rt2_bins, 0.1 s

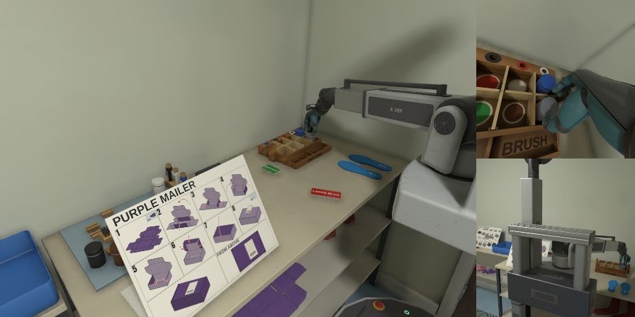R 736 -328 89, -1 4 -100, 86 -51 -3, 55, tips 15 13 122, 24 83 123, 6 82 123, -8 31 75, -18 31 68. Base. Camera -63 892 675, 66 -60 -46, -68 -73 -2

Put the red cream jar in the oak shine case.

0 127 137 137 126 127 139 105 128 128 128 128 128 128 128 128 128 128 128 128 128 128 129 128 128 128
